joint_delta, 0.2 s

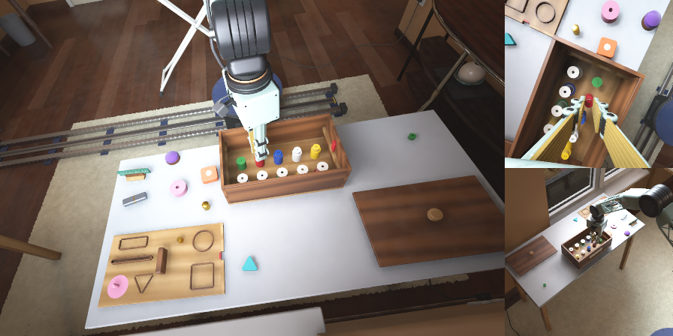R joints 1 59 80 0 41 75, 950 -11 819, 0 0 -100, -97 -24 0, 19. Torso joints 160. Camera 1353 -27 1363, -54 -2 -84, 13 99 -10

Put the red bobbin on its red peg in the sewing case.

R500505501500494500492
